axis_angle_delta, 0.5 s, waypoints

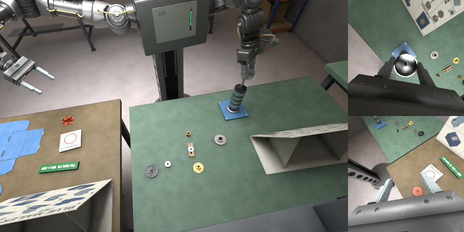R 261 -640 285, 35 61 -71, 87 -50 0, 76. L 478 218 270, 21 14 -97, 55 -84 0, 58. Base. Camera 961 -241 790, -57 13 -81, 29 95 -5

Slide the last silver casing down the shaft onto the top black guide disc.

right position: 0.0 0.0 0.0; rotation: -0.02 -0.42 0.91 0.5
left position: -0.4 -0.5 -2.0; rotation: 0.20 -0.05 -0.98 0.6; gripper: 4.8
base: 0.0 0.0 0.0
